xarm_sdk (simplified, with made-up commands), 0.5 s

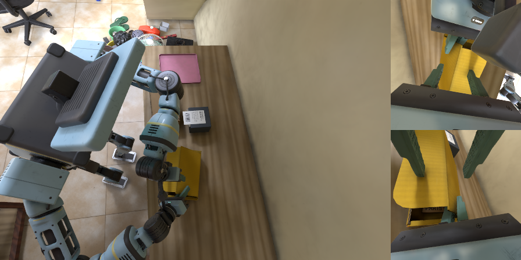R 551 -137 119, 36 79 -50, 68 15 72, 7. L 498 -111 167, 42 7 -90, -89 -14 -43, 58. Base. Camera 501 -232 1022, 3 38 -92, 97 22 12
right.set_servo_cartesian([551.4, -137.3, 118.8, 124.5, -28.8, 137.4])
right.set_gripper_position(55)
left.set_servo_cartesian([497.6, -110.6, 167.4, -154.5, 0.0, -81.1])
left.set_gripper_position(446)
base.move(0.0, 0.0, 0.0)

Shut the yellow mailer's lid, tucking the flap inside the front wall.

right.set_servo_cartesian([552.3, -138.3, 115.8, 125.3, -29.8, 136.7])
right.set_gripper_position(11)
left.set_servo_cartesian([519.0, -106.5, 136.8, -164.4, 0.1, -81.0])
left.set_gripper_position(337)
base.move(0.1, 0.0, 0.0)
